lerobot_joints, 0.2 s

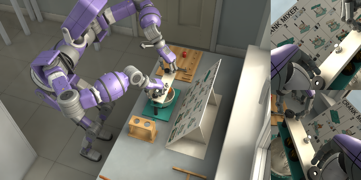R joints 143 45 -100 102 93 -55 17, 569 -92 172, 0 -1 -100, 74 67 -1, 37, tips 15 21 124, 24 73 125, 7 73 125, -10 40 66. L joints 143 43 -99 108 76 -65 52, 570 92 171, 0 0 -100, -95 31 0, 36, tips 15 -21 125, 24 -72 125, 6 -72 125, -10 -40 66. Torso joints 301. Base. Camera 930 -969 1287, -31 59 -75, 92 38 -8
{"right_j1.pos": 142.5, "right_j2.pos": 45.2, "right_j3.pos": -99.6, "right_j4.pos": 102.0, "right_j5.pos": 92.8, "right_j6.pos": -55.4, "right_j7.pos": 17.0, "right_grip.pos": 38, "right_thumb_x.pos": 14.8, "right_thumb_y.pos": 21.0, "right_thumb_z.pos": 123.9, "right_index_x.pos": 23.7, "right_index_y.pos": 72.7, "right_index_z.pos": 125.3, "right_middle_x.pos": 6.5, "right_middle_y.pos": 72.5, "right_middle_z.pos": 125.1, "right_ring_x.pos": -9.9, "right_ring_y.pos": 40.2, "right_ring_z.pos": 65.7, "left_j1.pos": 143.0, "left_j2.pos": 43.1, "left_j3.pos": -99.2, "left_j4.pos": 108.0, "left_j5.pos": 75.7, "left_j6.pos": -64.5, "left_j7.pos": 52.1, "left_grip.pos": 38, "left_thumb_x.pos": 14.7, "left_thumb_y.pos": -21.0, "left_thumb_z.pos": 124.6, "left_index_x.pos": 24.0, "left_index_y.pos": -72.4, "left_index_z.pos": 125.2, "left_middle_x.pos": 6.1, "left_middle_y.pos": -72.4, "left_middle_z.pos": 125.1, "left_ring_x.pos": -9.7, "left_ring_y.pos": -40.3, "left_ring_z.pos": 65.9, "t1.pos": 301.4, "forward.pos": 0.0, "left.pos": 0.0, "turn_left.pos": 0.0}

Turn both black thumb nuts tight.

{"right_j1.pos": 132.8, "right_j2.pos": 43.4, "right_j3.pos": -88.3, "right_j4.pos": 90.8, "right_j5.pos": 109.1, "right_j6.pos": -62.5, "right_j7.pos": -22.0, "right_grip.pos": 38, "right_thumb_x.pos": 14.7, "right_thumb_y.pos": 21.1, "right_thumb_z.pos": 123.9, "right_index_x.pos": 23.6, "right_index_y.pos": 72.5, "right_index_z.pos": 125.3, "right_middle_x.pos": 6.5, "right_middle_y.pos": 72.5, "right_middle_z.pos": 125.1, "right_ring_x.pos": -9.9, "right_ring_y.pos": 39.8, "right_ring_z.pos": 65.6, "left_j1.pos": 144.4, "left_j2.pos": 36.5, "left_j3.pos": -100.7, "left_j4.pos": 108.5, "left_j5.pos": 69.2, "left_j6.pos": -79.5, "left_j7.pos": 81.8, "left_grip.pos": 38, "left_thumb_x.pos": 14.9, "left_thumb_y.pos": -20.4, "left_thumb_z.pos": 125.0, "left_index_x.pos": 24.0, "left_index_y.pos": -72.8, "left_index_z.pos": 125.1, "left_middle_x.pos": 6.1, "left_middle_y.pos": -72.3, "left_middle_z.pos": 125.1, "left_ring_x.pos": -9.8, "left_ring_y.pos": -40.1, "left_ring_z.pos": 65.2, "t1.pos": 303.0, "forward.pos": 0.0, "left.pos": 0.1, "turn_left.pos": 0.0}
